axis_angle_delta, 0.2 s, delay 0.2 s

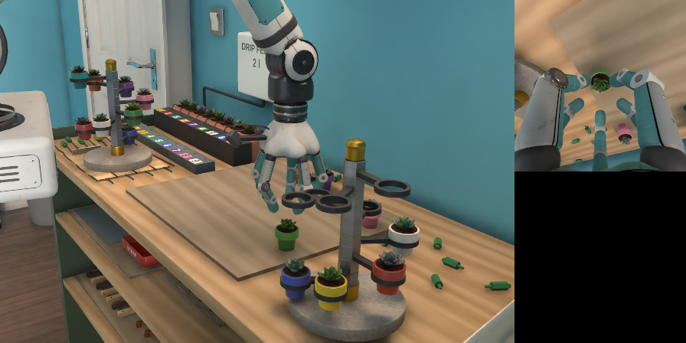R 556 65 106, -1 0 -100, 91 41 -1, 53, tips 0 -35 147, 33 -11 147, 21 28 146, -20 28 146, -33 -11 147. Camera 160 -844 504, 33 89 -33, 94 -35 0

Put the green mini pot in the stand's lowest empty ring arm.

position: 0.0 0.0 -1.3; rotation: 0.81 -0.57 -0.15 0.4; gripper: 5.4; thumb: 0.0 0.0 0.0; index: 0.0 0.0 0.0; middle: 0.0 0.0 0.0; ring: 0.0 0.1 0.0; little: 0.0 0.0 0.0
